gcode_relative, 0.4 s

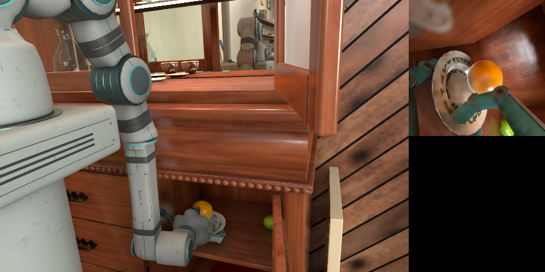R 577 -49 54, 94 17 -28, 29 -83 48, 109, tips 0 -86 179, -21 -12 122, -71 41 179. Camera -252 -430 603, 89 37 -27, 37 -93 -6

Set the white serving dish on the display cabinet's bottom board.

G91 G1 X4.1 Y0.1 Z-0.2 A0.0 B0.0 C0.0 S108.8
M100 (thumb) 0.0 -0.7 0.2
